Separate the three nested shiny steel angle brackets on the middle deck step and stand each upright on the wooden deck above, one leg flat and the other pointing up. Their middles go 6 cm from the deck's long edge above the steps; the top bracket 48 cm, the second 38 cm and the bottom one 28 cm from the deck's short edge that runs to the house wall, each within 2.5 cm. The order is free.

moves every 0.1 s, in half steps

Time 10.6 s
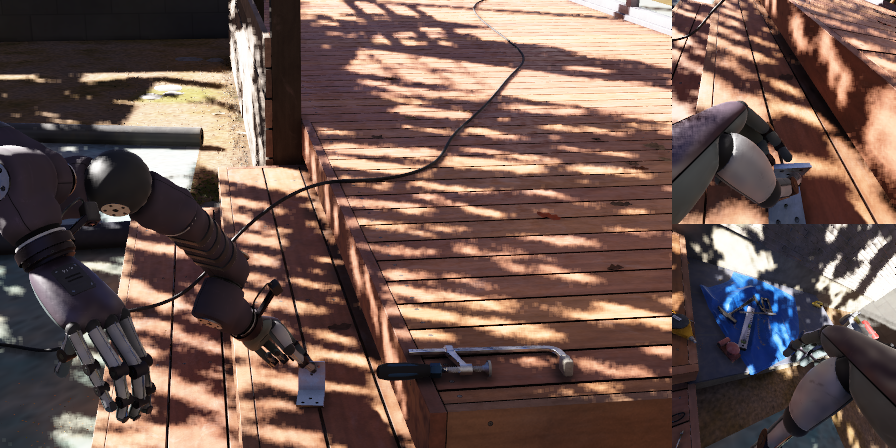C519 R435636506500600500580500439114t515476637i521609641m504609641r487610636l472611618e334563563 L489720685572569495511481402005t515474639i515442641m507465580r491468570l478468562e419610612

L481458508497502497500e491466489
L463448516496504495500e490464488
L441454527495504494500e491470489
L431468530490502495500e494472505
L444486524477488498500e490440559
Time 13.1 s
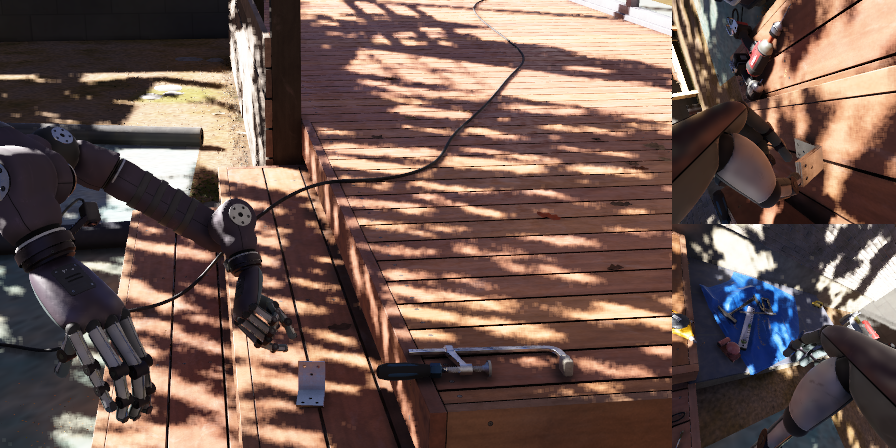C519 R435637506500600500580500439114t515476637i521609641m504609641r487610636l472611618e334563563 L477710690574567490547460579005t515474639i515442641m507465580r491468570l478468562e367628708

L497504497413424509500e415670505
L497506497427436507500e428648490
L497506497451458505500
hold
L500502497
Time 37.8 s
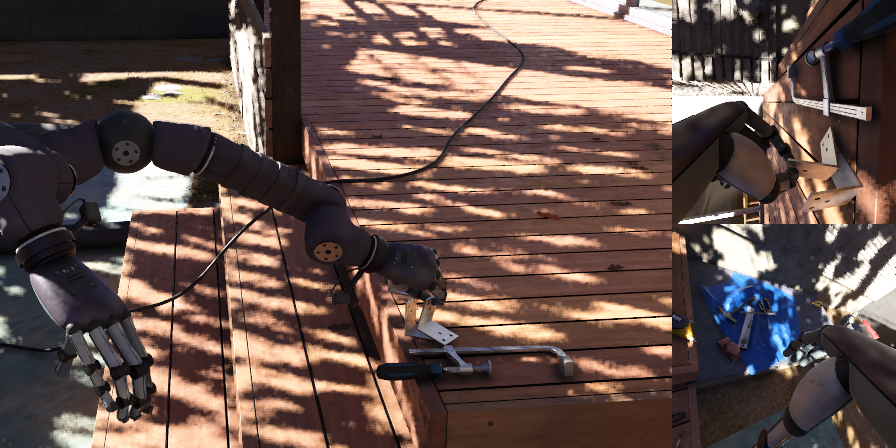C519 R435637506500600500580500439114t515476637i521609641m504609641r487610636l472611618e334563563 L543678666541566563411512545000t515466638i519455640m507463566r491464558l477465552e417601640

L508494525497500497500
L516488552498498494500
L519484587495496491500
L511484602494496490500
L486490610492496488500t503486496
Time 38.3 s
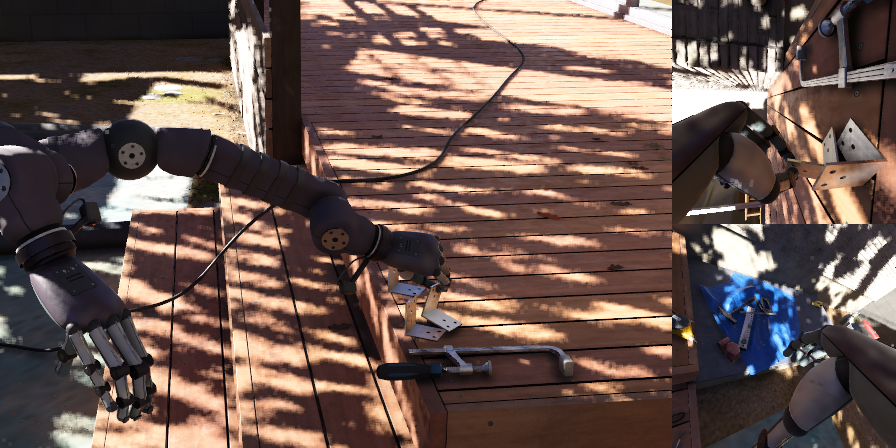C519 R435637506500600500580500439114t515476637i521609641m504609641r487610636l472611618e334563563 L546677677542566562411516543000t514466638i519455640m507463566r491464558l477465552e416607650

L462496606494496487500
L438506587494496487500e466458558
L427520565494498490500e469450540
L433530542
L448532526t504486495
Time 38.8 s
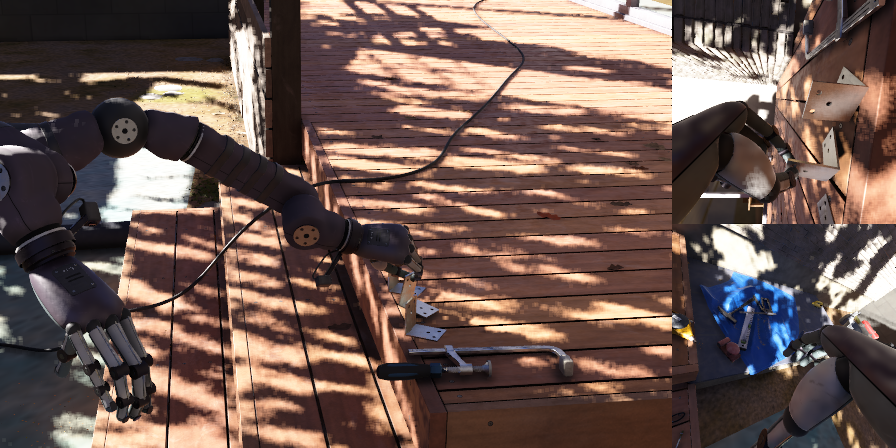C519 R435636506500600500580500439114t515476637i521609641m504609641r487610636l472611618e334563563 L535679695546566560412525540000t515466639i519455640m507463566r491464558l477465552e410601662

L471526512
L485516505t503489497i499512494
L496508501t500496499i499504498
L497504500t500501500i501499500
Lt500503500i501497500
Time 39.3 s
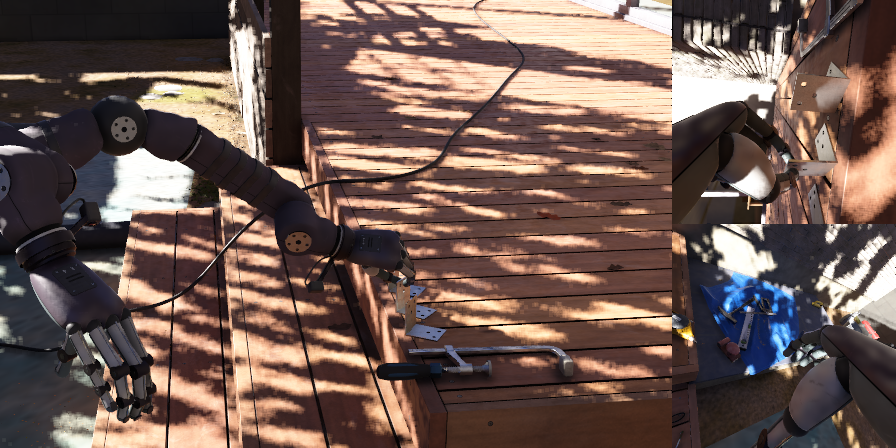C519 R435636506500600500580500439114t515476637i521609641m504609641r487610636l472611618e334563563 L532682696546566560412525540000t514468639i519453640m507463566r491464558l477465552e410601663

L499502498t500505500i501495500
Lt500507500i499490500m500502506r500502505l501502505
Lt501504501i498491501m500503509r500502506
Li497494501m499502509r500502506l500501506
Lm499500507r500501507l500501506
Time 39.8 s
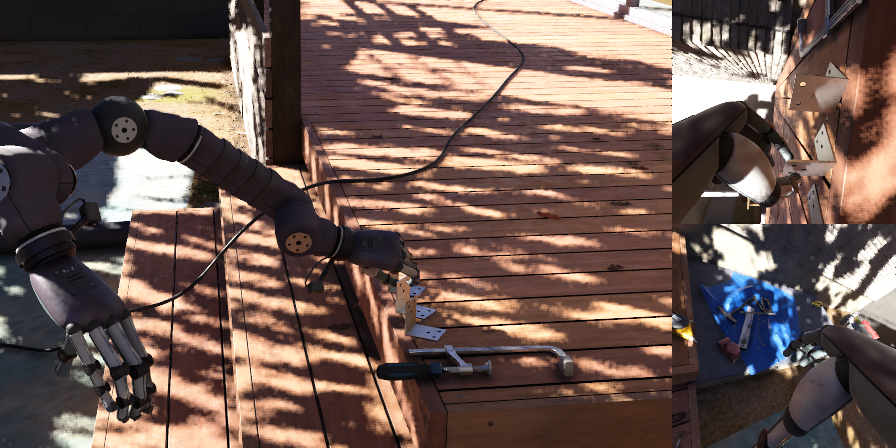C519 R435637506500600500580500439114t515476637i521609641m504609641r487610636l472611618e334563563 L533682696546566560412525540005t515474640i517443641m507466574r491466563l478467557e410601663

Li498500500m500499505r500502506l500502505
Li499500500
Lr500501502
Ll500500501
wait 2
L497484500
L497468500t500505500i500495500
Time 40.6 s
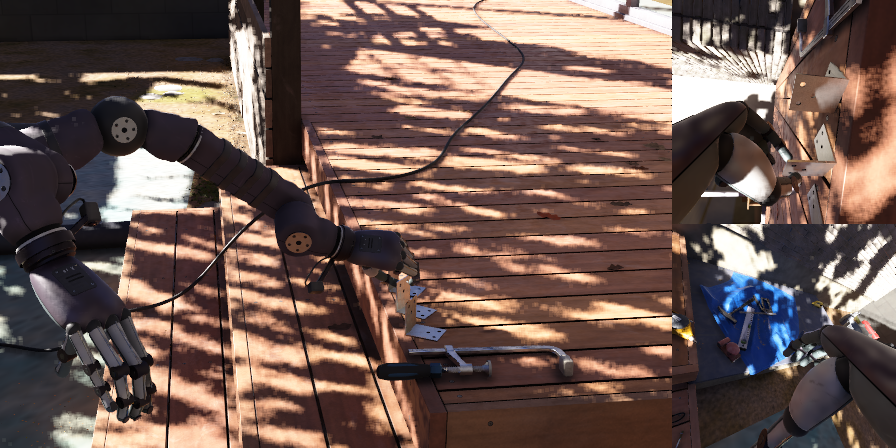C519 R435637506500600500580500439114t515476637i521609641m504609641r487610636l472611618e334563563 L533682696546566560412525540006t515474640i515442641m507465579r491468570l478468563e410601663

L493446498t500516500i500484500
L486432499
L469418495
L451410495
L433414492
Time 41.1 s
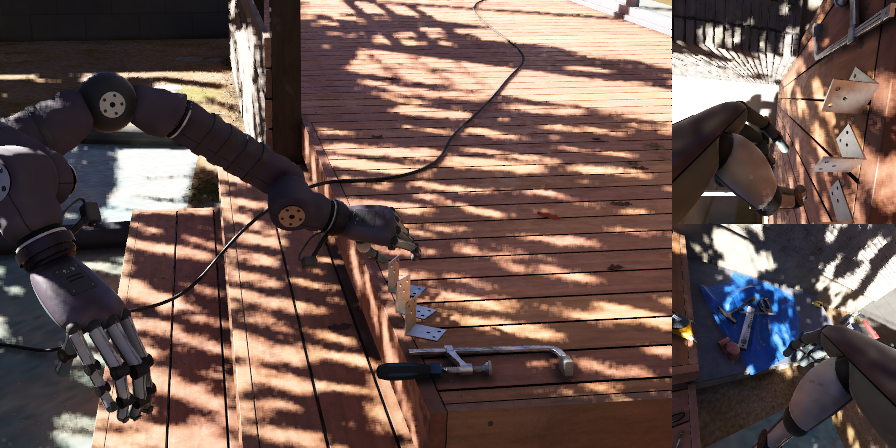C519 R435637506500600500580500439114t515476637i521609641m504609641r487610636l472611618e334563563 L530670696546566560412525540029t515489640i515426641m507465579r491468570l478468563e404589663

L420422492
L417438492
L423450493
L448470495
hold
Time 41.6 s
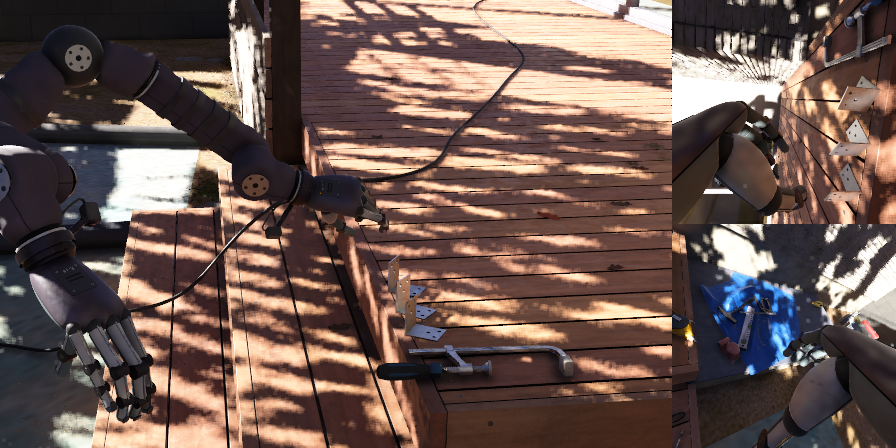C519 R435636506500600500580500439114t515476637i521609641m504609641r487610636l472611618e334563563 L514656694546566560412525540030t515490640i515426641m507465579r491468570l478468563e393571661

L490496498
hold
hold
hold
hold
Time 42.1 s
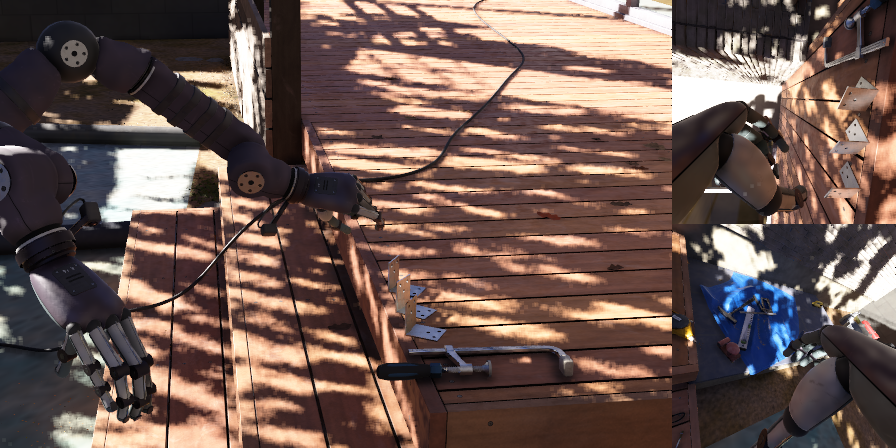C519 R435637506500600500580500439114t515476637i521609641m504609641r487610636l472611618e334563563 L512655694546566560412525540030t515490640i515426641m507465579r491468570l478468563e392570661

hold
hold
hold
hold
hold
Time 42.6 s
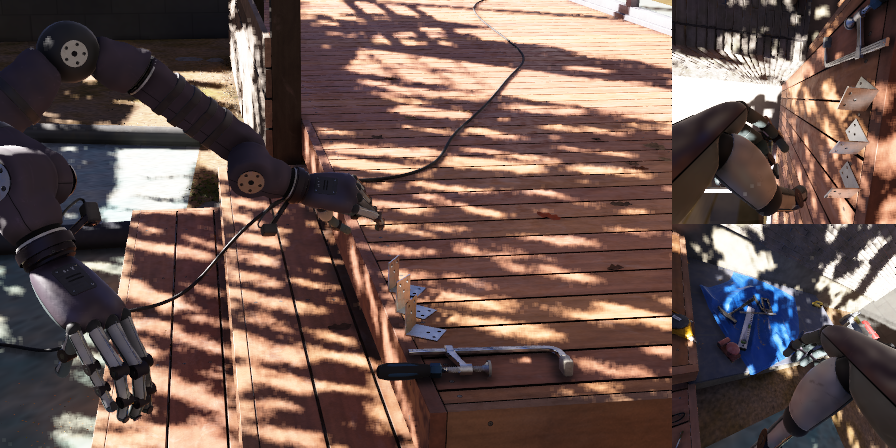C519 R435637506500600500580500439114t515476637i521609641m504609641r487610636l472611618e334563563 L512655694546566560412525540030t515490640i515426641m507465579r491468570l478468563e392570661

done
